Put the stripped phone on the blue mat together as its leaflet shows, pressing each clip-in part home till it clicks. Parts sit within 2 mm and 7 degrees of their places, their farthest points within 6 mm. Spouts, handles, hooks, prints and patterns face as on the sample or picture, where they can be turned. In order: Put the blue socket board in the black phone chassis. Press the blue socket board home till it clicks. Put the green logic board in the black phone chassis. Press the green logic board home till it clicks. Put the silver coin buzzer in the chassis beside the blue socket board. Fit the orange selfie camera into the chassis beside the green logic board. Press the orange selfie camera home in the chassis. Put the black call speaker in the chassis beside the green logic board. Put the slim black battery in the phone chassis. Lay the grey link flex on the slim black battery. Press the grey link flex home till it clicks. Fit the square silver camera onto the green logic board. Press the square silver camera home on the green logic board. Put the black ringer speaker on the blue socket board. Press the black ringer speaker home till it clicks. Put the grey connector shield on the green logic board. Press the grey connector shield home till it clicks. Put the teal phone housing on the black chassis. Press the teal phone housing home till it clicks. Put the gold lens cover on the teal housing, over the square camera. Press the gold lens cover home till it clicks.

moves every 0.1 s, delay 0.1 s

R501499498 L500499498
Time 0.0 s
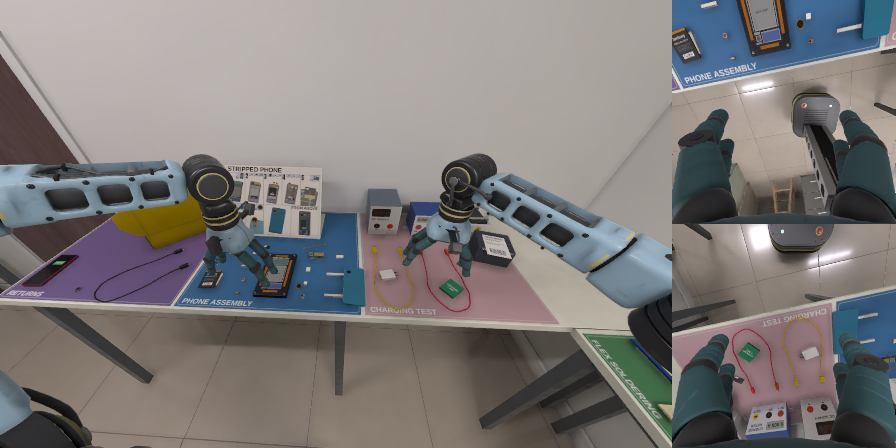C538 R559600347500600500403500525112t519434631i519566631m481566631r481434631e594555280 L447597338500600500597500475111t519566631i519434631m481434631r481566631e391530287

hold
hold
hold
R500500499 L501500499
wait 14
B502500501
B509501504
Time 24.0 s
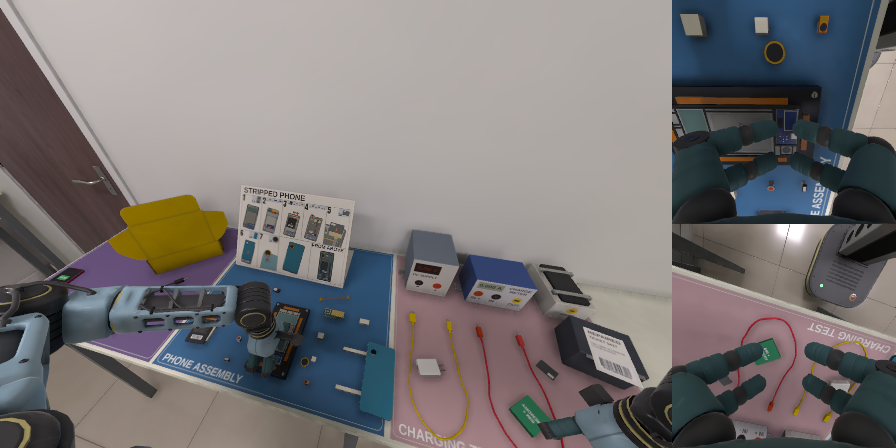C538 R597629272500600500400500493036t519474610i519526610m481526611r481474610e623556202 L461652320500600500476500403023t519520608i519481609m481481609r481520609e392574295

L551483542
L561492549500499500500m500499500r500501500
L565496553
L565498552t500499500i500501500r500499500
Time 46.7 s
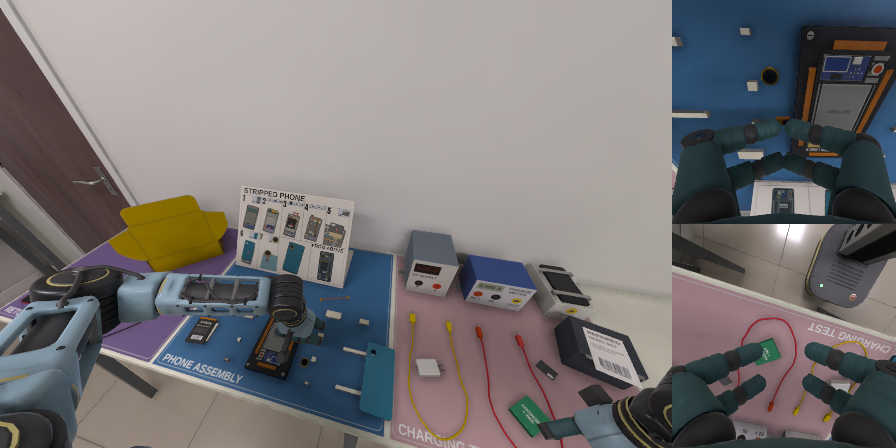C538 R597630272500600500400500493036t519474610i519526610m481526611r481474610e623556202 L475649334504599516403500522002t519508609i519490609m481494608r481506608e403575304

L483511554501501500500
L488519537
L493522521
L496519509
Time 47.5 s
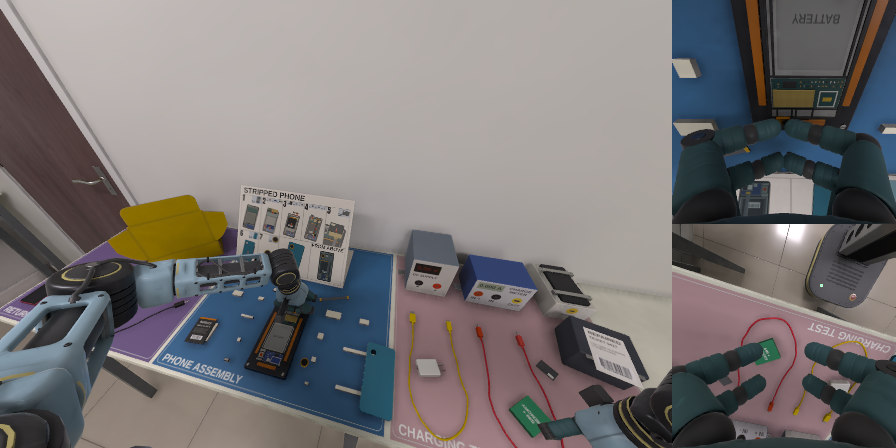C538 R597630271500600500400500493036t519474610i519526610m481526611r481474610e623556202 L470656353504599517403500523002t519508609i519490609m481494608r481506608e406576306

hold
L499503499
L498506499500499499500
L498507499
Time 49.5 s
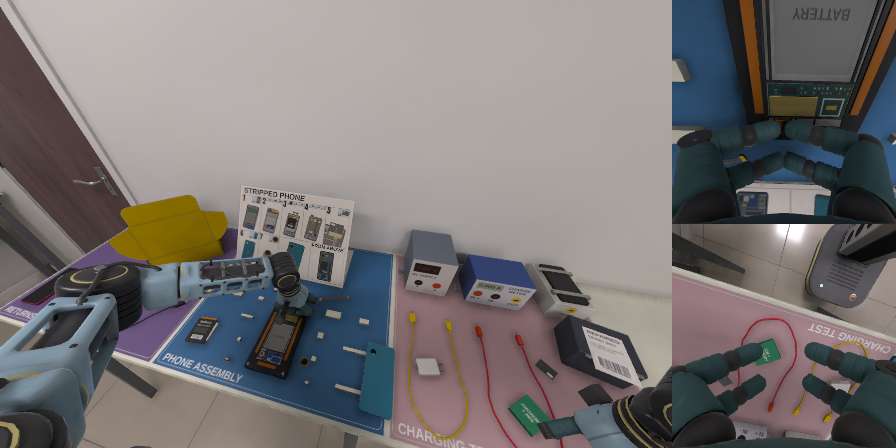C538 R597630272500600500400500493036t519474610i519526610m481526611r481474610e623556202 L470659353504599516403501523002t519508607i519490607m481494608r481506608e407578307

hold
Lt500497499
Li500506497
hold
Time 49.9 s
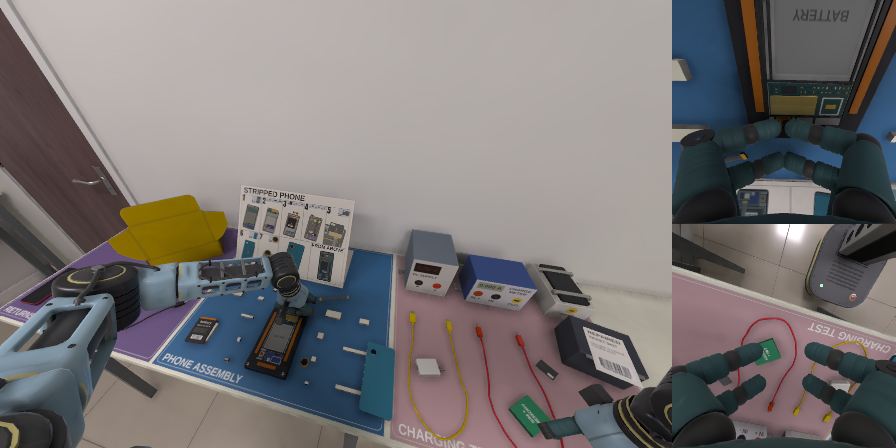C538 R597629272500600500400500493036t519474610i519526610m481526611r481474610e623556202 L470659353504599517403501523002t519508609i519490609m481494608r481506608e406578306

hold
L499501499t500498499i500503499m500501499r500499499
L499500499t500499500i500499500m500499500r500499500
L499499499t500502500i500498500m500498500r500502500
L499497499t500505500i500495500m500496500r500505500
L499493499i500495500m500496500
L499491499i500497500m500495500r500505500
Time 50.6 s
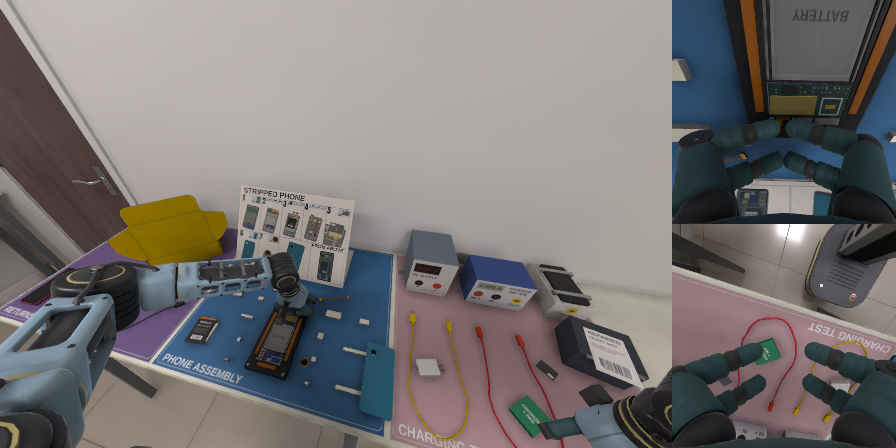C538 R597630271500600500400500493036t519474610i519526610m481526611r481474610e623556202 L470658353504598517403500523008t519511609i519487609m481491608r481509608e406578306

L499492499i500500501r500504500
Lt500501500i500501500
hold
hold
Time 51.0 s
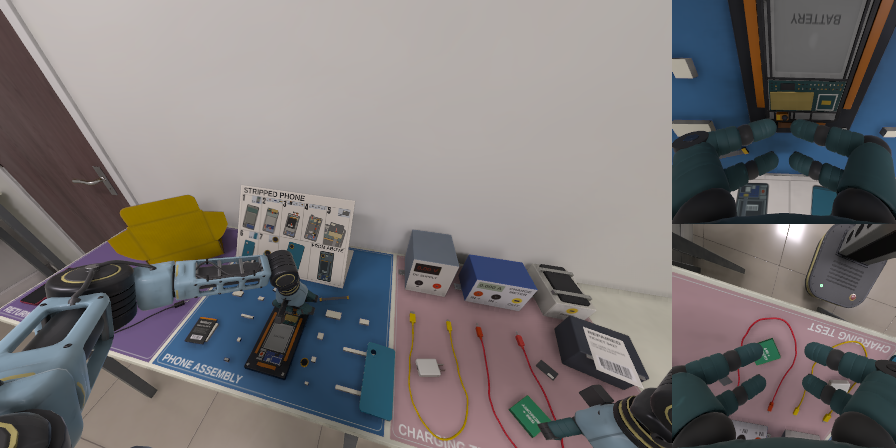C538 R597629271500600500400500493036t519474610i519526610m481526611r481474610e623556202 L470656353504598517403500523011t519514609i519486609m481487608r481513608e405577306

hold
L501500500t500495500i500505500m500504500r500496500
L502501501
L502502501500500501500t500495500i500505500m500504500r500496500
L501502500t500495500i500505500m500504500r500496500
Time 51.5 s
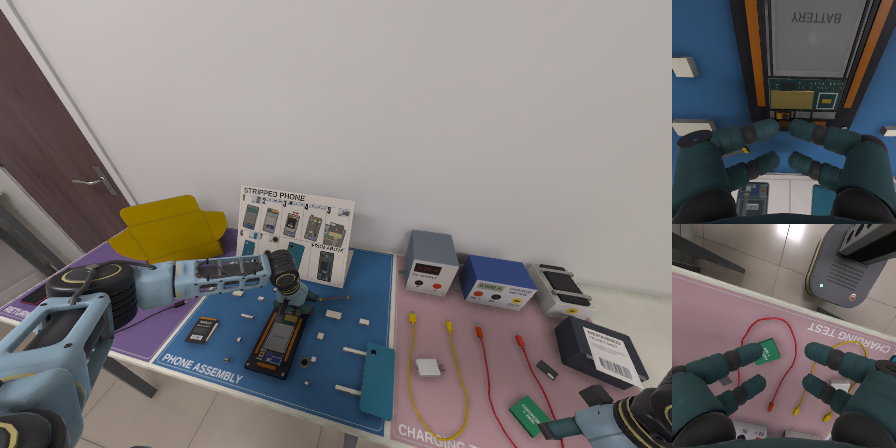C538 R597630271500600500400500493036t519474610i519526610m481526611r481474610e623556202 L470656353504598517403500523003t519510609i519490609m481489608r481511608e406577306

L499502499t500495500i500505500m500504500r500496500
L499503499i500504500m500504500r500496500
L499505499t500500499i500501499m500500501r500499500
L499507499t500498499i500503498m500502499r500498499
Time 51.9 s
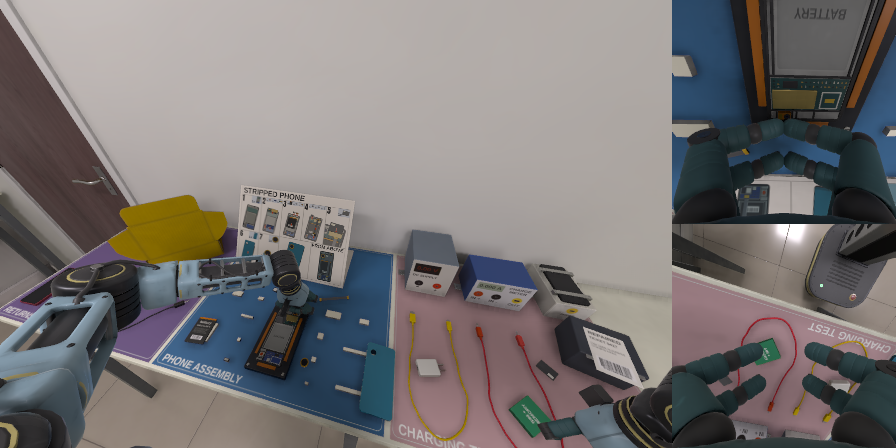C538 R597630271500600500400500493036t519474610i519526610m481526611r481474610e623556202 L470657353503599517403500522000t519506610i519493610m481493609r481507609e407578306

L499510499t500498498
L499513499i500503498
L499519499t500496498i500506497m500505497r500495497
L499523499t500494497i500509495m500508494r500492494
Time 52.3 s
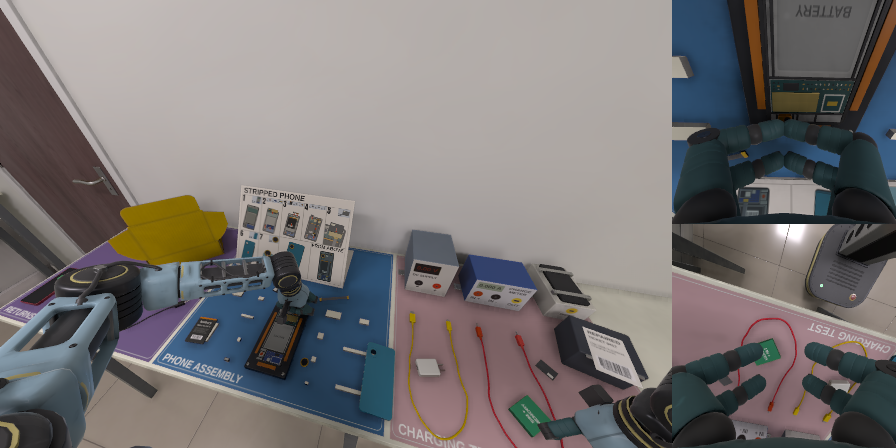C538 R597630272500600501400500493036t519474610i519526610m481526611r481474610e623556203 L470659354504599517403500523000t519505607i519494607m481493609r481507609e407578307

L498523499m500508493r500492493
L498520499m500508494r500492494
L497513499e500501500
L497505499
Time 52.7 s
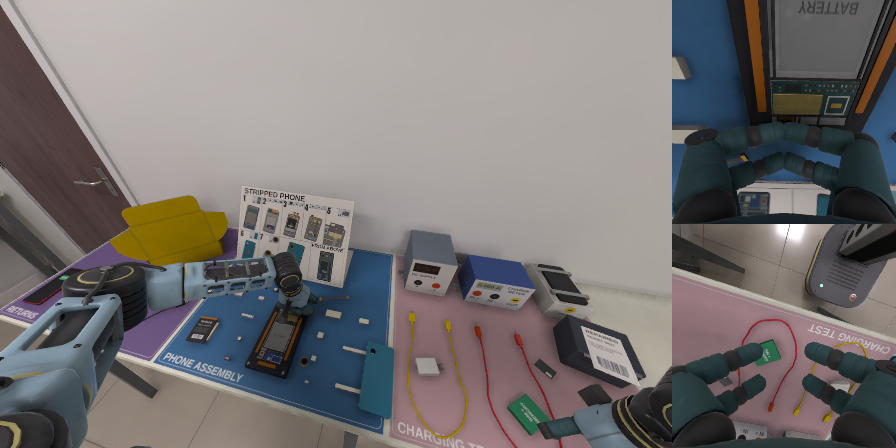C537 R597630272500600501400500493036t519474610i519526610m481526611r481474610e623556204 L470660355504599515403500523000t518504603i519494603m481495608r481505608e408579309

L497497499
L498491499
L498489499
L499488499
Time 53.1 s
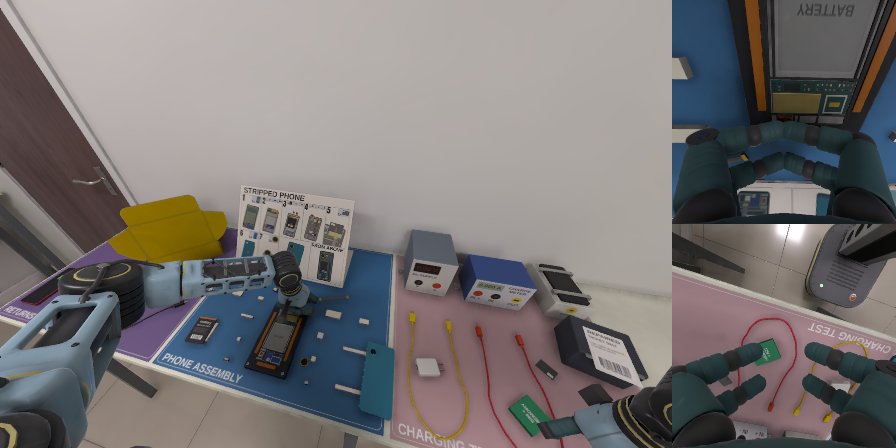C538 R597630272500600500400500493036t519474610i519526610m481526611r481474610e623556202 L470658353503599515403500523000t519505607i519494607m481495608r481505608e407577307

L499490499i500509494
hold
hold
hold
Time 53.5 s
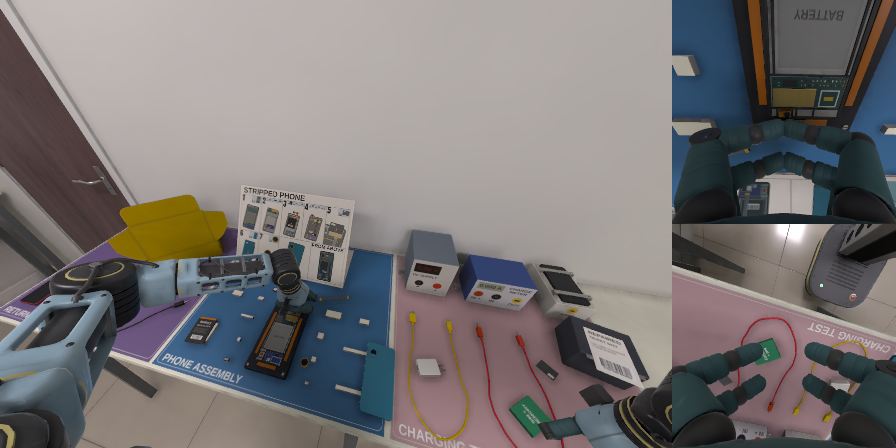C538 R597629271500600500400500493036t519474610i519526610m481526611r481474610e623556202 L470656353503599517403500523000t519505608i519494608m481495608r481505608e406576307

hold
L498494499m500507495r500493495
L496487497t500499498i500504496m500503497r500497497
L487479489t500506500i500496499m500495500r500505500
L476476480t500511501i500489501m500489501r500511501
